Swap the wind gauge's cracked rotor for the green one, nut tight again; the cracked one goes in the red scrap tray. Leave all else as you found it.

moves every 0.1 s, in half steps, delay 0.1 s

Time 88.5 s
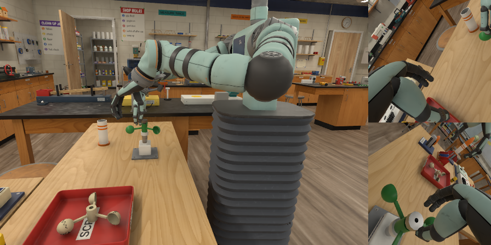C516 R455560460499600500493500400040t508513605i520565606m505566605e493511545 L457540403500600500597500477055t513495604i520427606m505427605e539505353

R534496480500488498500
R521496468500488500500t505502500
R503498466500488500500t502504500
R483498471500488500500
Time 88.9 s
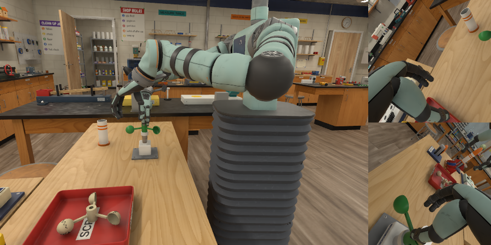C516 R460560455500600501503501400044t516509605i520565606m505566605e493511540 L457540403500600500597500477055t513495604i520427606m505427605e539505353

R473498483500486500500t498503500
R470498503500486500500t494502500
R474498520500486500500t493500500
R487498536500486502500t493498500
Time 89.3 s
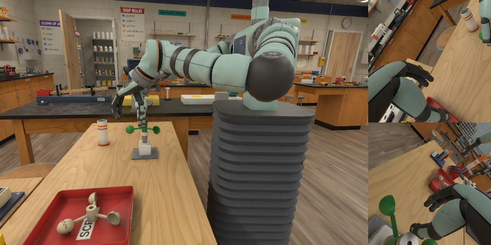C516 R455560452500600501513501401036t517517605i520565606m505566605e493509532 L457540402500600500597500477055t513495604i520427606m505427605e539505353

R503498544500488502500t495495500
R518498542500488500500t498493500
R531498531500486500500t501492500
R541498510500486500500t504494500
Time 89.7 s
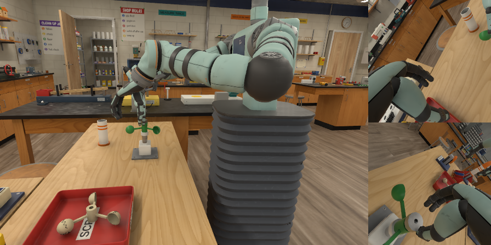C516 R456560459500600500523500403039t507514604i520565606m505566605e493511539 L457540403500600500597500477055t513495604i520427606m505427605e539505353

R539498492500488500500t506498500
R527496476500488500500t505501500
R513496466500488498500t504504500
R494498466500488498500t501505500
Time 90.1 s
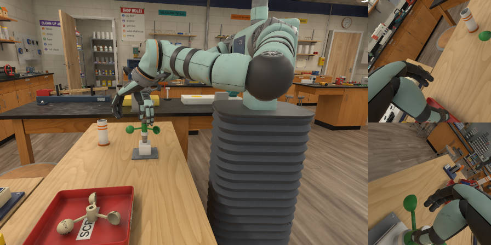C516 R463560457500600501533501406047t515506604i520565606m505566605e493511536 L457540403500600500597500477055t513495604i520427606m505427605e539505353

R480498474500486500500t498507500
R470498490500486502500t493507500
R469498509500486502500t491503500
R478498529500486500500t492499501
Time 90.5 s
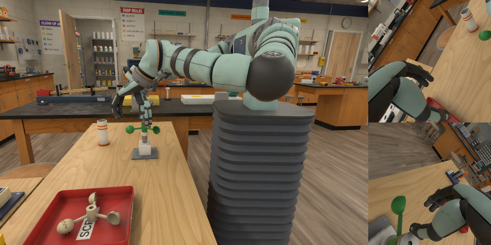C516 R458560452500600501542501409036t517517604i520565606m505566605e493508525 L457540402500600500597500477055t513495604i520427606m505427605e539505353

R491498541500486500500t494496501
R507498545500488500500t497493501
R514496541500488500500t500493501
R509496531498488500500t504494501
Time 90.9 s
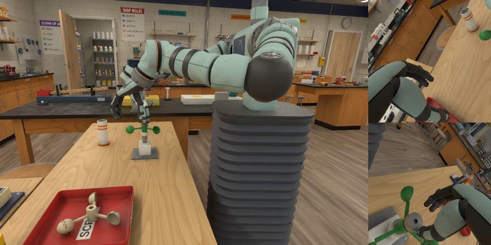C516 R457560459500600501551501414038t506515604i520565606m505566605e493509530 L457540403500600500597500477055t513495604i520427606m505427605e539505353

R499496520498490500500t506497500
R498496508500494500500t504500500
hold
Rt501502500
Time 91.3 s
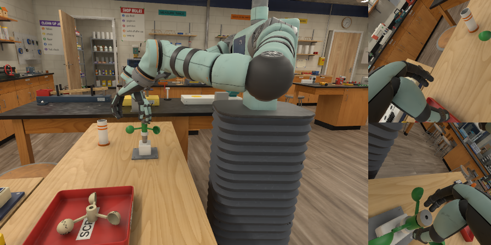C516 R457560463500600500556500417042t512511605i520565606m505566605e493508530 L457540403500600500597500477055t513495604i520427606m505427605e539505353

hold
hold
R503496505t500504500i500495500m500495500
R505496505t500505500i500494500
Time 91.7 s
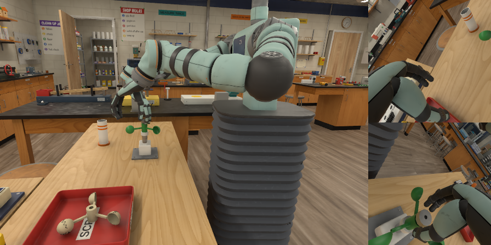C516 R457560463500600500556500417040t512513605i520565606m505566605e493508531 L457540403500600500597500477055t513495604i520427606m505427605e539505353

Rt500505500i500494500m500495500
Rt500505500i500493500m500495500
Rt500505500i500493500m500495500
Rt500505500i500493500m500494500
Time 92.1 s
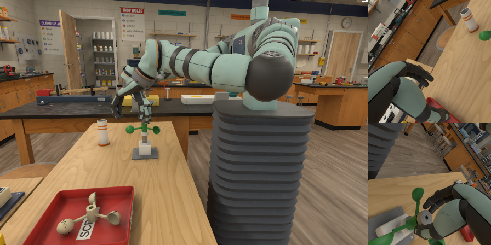C516 R457560463500600500556500417027t512519605i520557606m505559606e493509531 L457540403500600500597500477055t513495604i520427606m505427605e539505353

Rt500505500i500493500m500494500
Rt500501499i500497499m500499499
R501498502t501513496i499493497m500494497
Rt503525491i497488495m499489495
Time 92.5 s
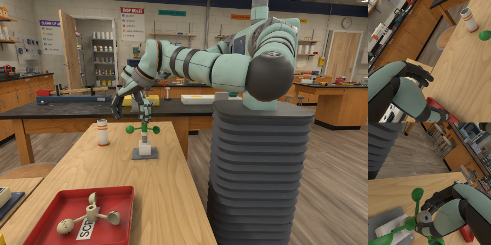C516 R457560463500600500556500417021t512521604i521553606m505556605e493509531 L457540402500600500597500477055t513495604i520427606m505427605e539505353

Rt504532486i497484493m499485493
Rt504530487i497484494
Rt504530487m500485493
hold
Ri496484494
Rt503527489i497485494m500487494
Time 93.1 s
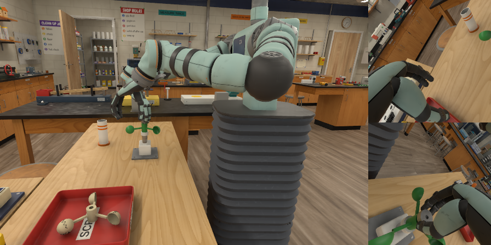C516 R457560463500600500556500417017t513524604i521552605m505555605e493509531 L457540403500600500597500477055t513495604i520427606m505427605e539505353

R504496501500518500500t502521493i497488496m500490496e497498520
R502496500502550500500t503522492i498487496m500489496
R503496503500574502500t503521492i497489496m500490496
R503498503500580502500t503523492i497487496m500489496
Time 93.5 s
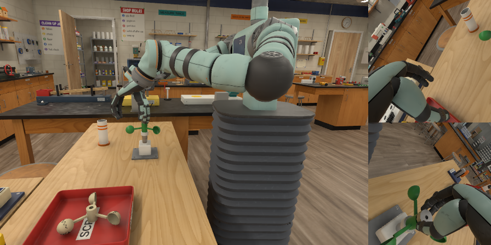C516 R457560463500600501526501404018t512523604i521552606m505555605e493510541 L457540403500600500597500477055t513495604i520427606m505427605e539505353

R501498502498580500500t503526490i497486495m500487495
R501498502498580500500t504528488i497484494m500485494
R501498502500580502500t504530487i497483493
R502498500500582502500m499484493e506510510
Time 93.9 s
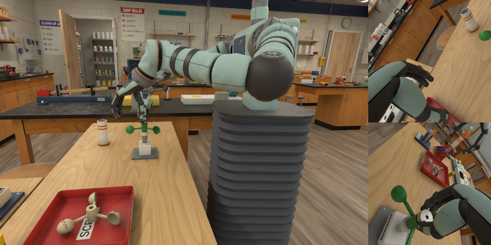C516 R457560463500600501466501406017t511524604i522552606m506556605e494510551 L457540402500600500597500477055t513495604i520427606m505427605e539505353

R502498500500582500500
R501498502500582500500
R500496502500576502500
R500496502501566502500
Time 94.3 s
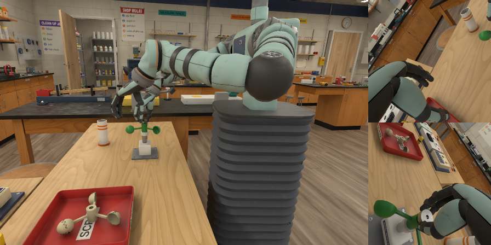C516 R457560462500600500419500442016t511524604i522550605m504556605e496514548 L457540402500600500597500477055t513495604i520427606m505427605e539505353

R499496504502560500500t507529487
R499496504500558500500t507526489i495487494m500485493
R501496504500558502500t507522492i495489496m500488495
R501496504502558500500t508525490i495487495m500486494
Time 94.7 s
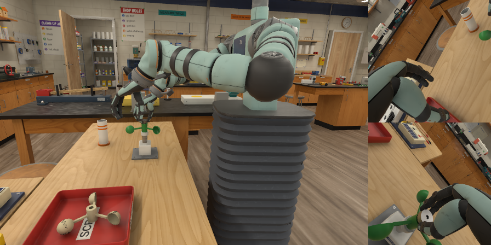C516 R457560462500600500402500483017t510524604i521551605m505556605e498519540 L457540402500600500597500477055t513495604i520427606m505427605e539505353

R500496506502558500500t509528488i496485494m500484493
R500496506500558500500t510529487i496484493
R500496506500560500500
R500498508502560500500t508530487i496483493m499480491
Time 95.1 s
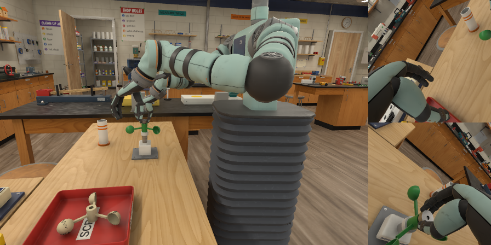C516 R456560461500600499403501526014t514526603i520549605m506557605e502524527 L457540402500600500597500477055t513495604i520427606m505427605e539505353

R503498511502546500500t504528488i497485494
R507496514502522500500t499524489m498482493
hold
Ri498487495m497484494
